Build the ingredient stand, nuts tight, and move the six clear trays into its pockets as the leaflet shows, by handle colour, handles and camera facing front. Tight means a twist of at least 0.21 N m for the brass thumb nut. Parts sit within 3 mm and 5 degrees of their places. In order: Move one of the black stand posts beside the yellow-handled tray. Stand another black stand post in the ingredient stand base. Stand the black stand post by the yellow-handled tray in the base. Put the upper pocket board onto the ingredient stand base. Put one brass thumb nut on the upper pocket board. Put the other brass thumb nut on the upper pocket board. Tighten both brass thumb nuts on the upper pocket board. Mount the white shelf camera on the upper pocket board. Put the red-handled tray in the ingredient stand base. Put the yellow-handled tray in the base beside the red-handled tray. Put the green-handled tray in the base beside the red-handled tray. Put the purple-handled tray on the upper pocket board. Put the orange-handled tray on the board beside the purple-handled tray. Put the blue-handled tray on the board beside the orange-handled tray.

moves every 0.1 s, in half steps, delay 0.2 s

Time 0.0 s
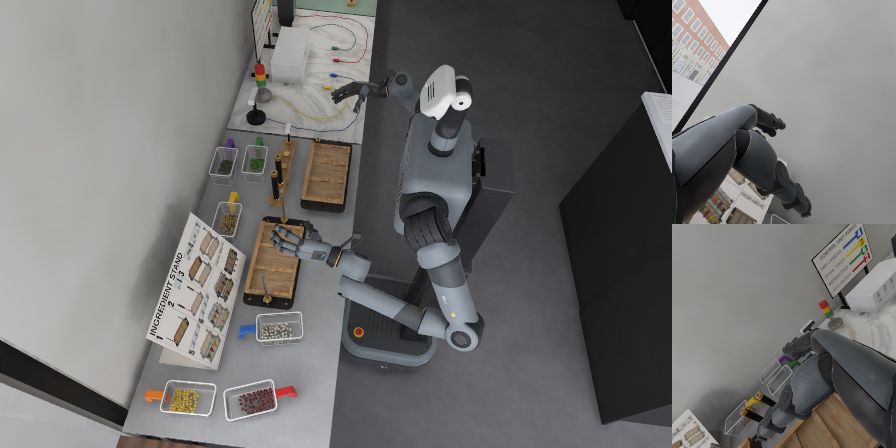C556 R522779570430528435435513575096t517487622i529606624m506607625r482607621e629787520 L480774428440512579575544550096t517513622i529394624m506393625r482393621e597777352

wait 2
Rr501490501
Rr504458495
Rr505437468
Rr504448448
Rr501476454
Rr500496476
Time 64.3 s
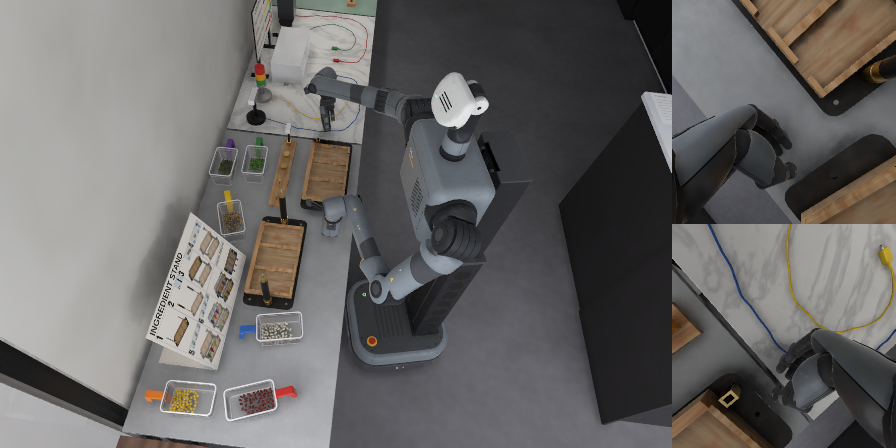C556 R506850606509566425501575566020t517529624i525565625m506565624r487540567e560771562 L510853487510564576508424564020t517471624i525435625m506435625r487460567e551795390

R498508478498518508500 L502500508
R499504481500510504500 L502500508500498500500e493496508
R499502490499504502500
hold
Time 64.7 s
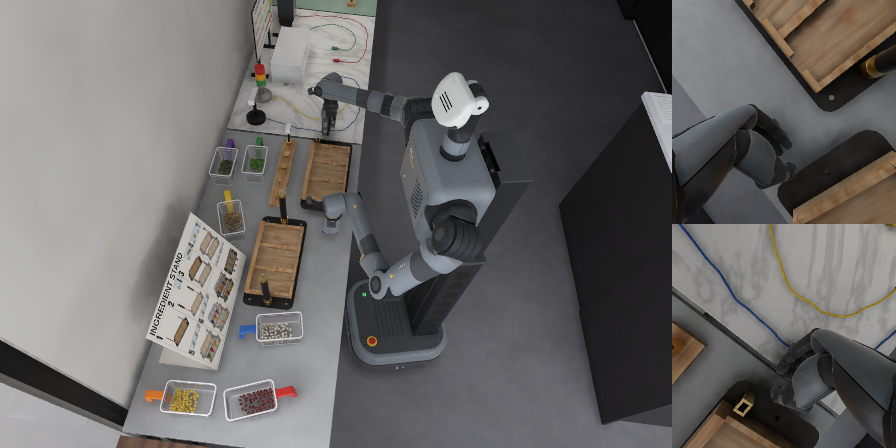C556 R505853602492565424507576564020t517529624i525565625m506565624r487540567e568775560 L510853490509564576508423564020t517471624i525435625m506435625r487460567e551794392

hold
L500500500
R501498498 L501500503
R497500489 L500500512
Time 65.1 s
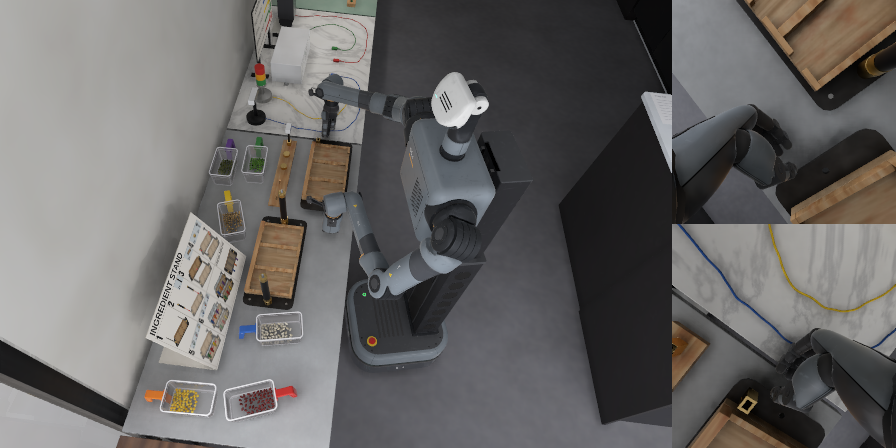C556 R505853602491564424508577564020t517529624i525565625m506565624r487540567e568775560 L510853490509564576507423564020t517471624i525435625m506435625r487460567e551794392

R493502480e516502500 L499500522
R494504467e524506498 L500500537
R493504459 L504502546
R497504461 L504502541e489490535
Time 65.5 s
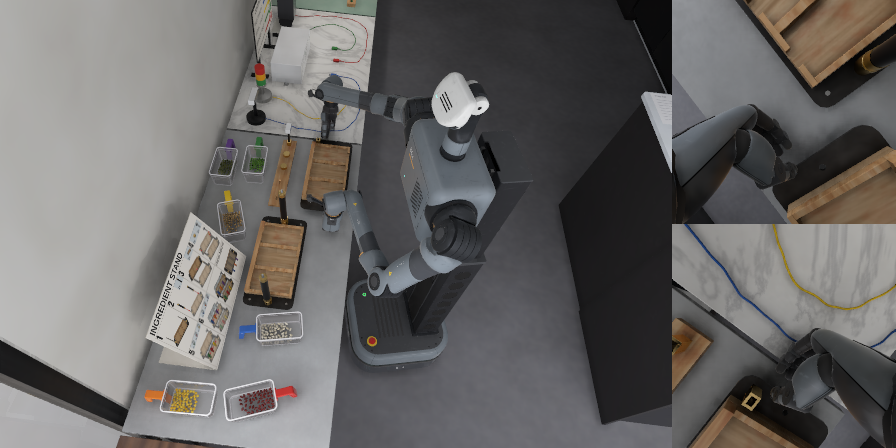C556 R504853599491564424508577564020t517529624i525565625m506565624r487540567e571776560 L510854494509564576507423564020t517471624i525435625m506435625r487460567e550794397

R497502473 L503502527e485488522
R499502486 L502500513e490492510
R499500495 L501500503
hold
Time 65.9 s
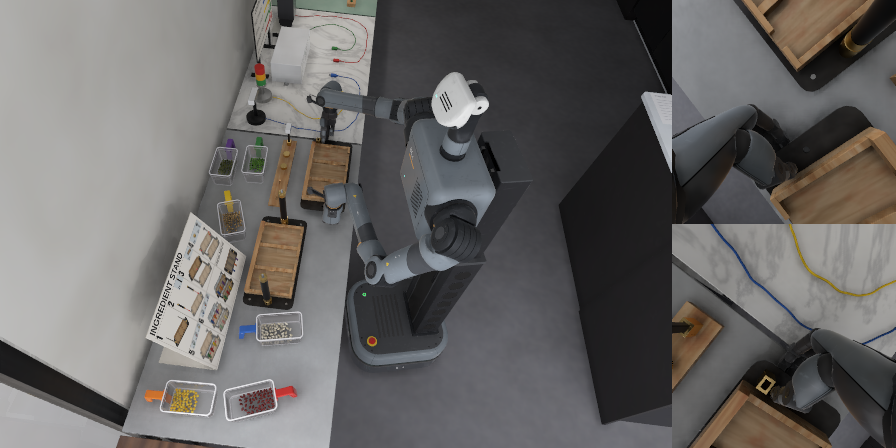C556 R503854592491564424507577564020t517529624i525565625m506565624r487540567e575778558 L511854502509564576507424564020t517471624i525435625m506435625r487460567e547791402

hold
Rt500503500i500497500m500498500 Lt500496500i500504500m500503500
Rt500506500i500495500m500495500 Lt500494500i499506500m500505500
Ri499495500 Li499506500m500505500
